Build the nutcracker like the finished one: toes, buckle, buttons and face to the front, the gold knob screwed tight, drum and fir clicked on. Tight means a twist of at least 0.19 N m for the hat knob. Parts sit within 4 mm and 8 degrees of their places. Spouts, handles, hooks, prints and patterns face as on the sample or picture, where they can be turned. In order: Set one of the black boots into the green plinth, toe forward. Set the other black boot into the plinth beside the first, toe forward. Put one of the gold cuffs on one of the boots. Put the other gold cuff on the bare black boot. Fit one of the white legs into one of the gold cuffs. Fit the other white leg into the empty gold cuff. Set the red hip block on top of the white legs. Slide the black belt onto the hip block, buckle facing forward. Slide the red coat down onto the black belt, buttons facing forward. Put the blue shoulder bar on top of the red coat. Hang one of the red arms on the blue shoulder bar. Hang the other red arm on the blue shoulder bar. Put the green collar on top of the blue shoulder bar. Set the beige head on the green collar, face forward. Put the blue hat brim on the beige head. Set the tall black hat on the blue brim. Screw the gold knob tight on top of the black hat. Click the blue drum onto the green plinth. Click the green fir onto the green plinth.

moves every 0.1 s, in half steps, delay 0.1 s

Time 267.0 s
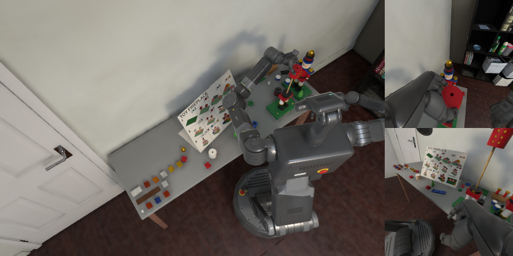C563 R651879443471587459418500557024t515520624i515574626m507543574r490540566l478539559e732806398 L616823493551581470459492409033t515486624i515419625m507456563r490458556l478458551e528817439

L499506497
hold
L499498497
hold
hold
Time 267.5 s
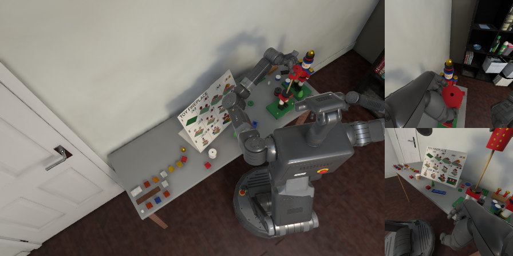C563 R651879443471587459418500557024t515520624i515574626m507543574r490540566l478539559e732806398 L616824493551581470459492409033t515486624i515419625m507456563r490458556l478458551e527818439

hold
L493504496502500494500
L490510492506500489500
L488518492506500487500
L490526492506500489500
